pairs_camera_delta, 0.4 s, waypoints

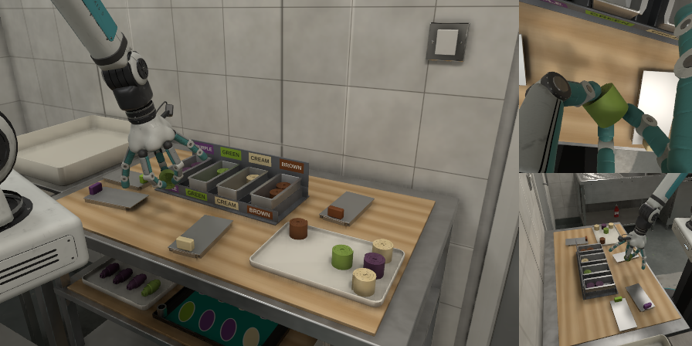R -210 8 965, 21 82 53, 32 46 -83, 31, tips 0 -21 146, 94 -30 143, 14 20 146, -14 20 146, -93 -30 143. Base. Camera 492, -2 -92 -39

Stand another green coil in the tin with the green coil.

position x=-1 y=-21 z=-8 rotation rx=-13.0 ry=-15.1 rz=-23.7 grip=-15 thumb thumb_x=+0 thumb_y=+4 thumb_z=-2 index index_x=+0 index_y=+0 index_z=+0 middle middle_x=-2 middle_y=-3 middle_z=-2 ring ring_x=+1 ring_y=-3 ring_z=-2 little little_x=+0 little_y=+0 little_z=+0 | base forward=+0 left=+0 turn_left=+0.0
